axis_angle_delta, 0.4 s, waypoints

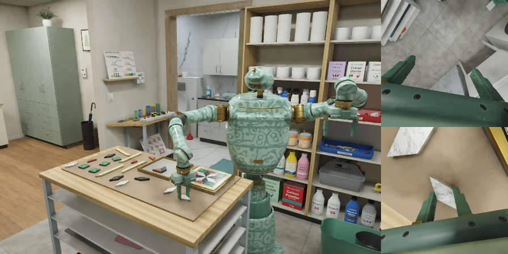R 535 -419 910, 0 0 -100, -54 84 0, 34. L 482 285 1218, 0 0 -100, 0 100 0, 110. Base. Camera 1677 -300 1555, -96 -7 -26, -7 100 0

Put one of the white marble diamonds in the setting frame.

right position: 0.0 0.0 1.9; rotation: -0.06 -0.97 0.24 0.1; gripper: 2.5
left position: 0.0 0.0 0.0
base: 0.0 0.0 0.0
